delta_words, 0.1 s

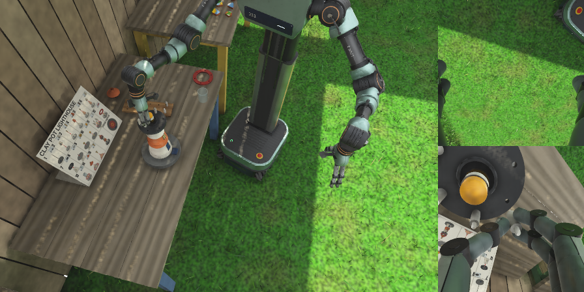R -324 1090 750, -2 98 -20, 50 -17 -85, 2, tips 0 -10 146, 12 10 147, -12 8 147. L 460 1106 539, -1 100 0, -3 0 100, 126, tips 0 79 143, 12 -78 144, -12 -78 144. Base. Camera 1444, 0 87 50, 100 0 0

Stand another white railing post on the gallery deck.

R right 1 down 19 near 1 tipaway 0 close 2t500503499i500495498m500499500 L left 1 tipaway 0t500501500i500500501m500500501 B500500500
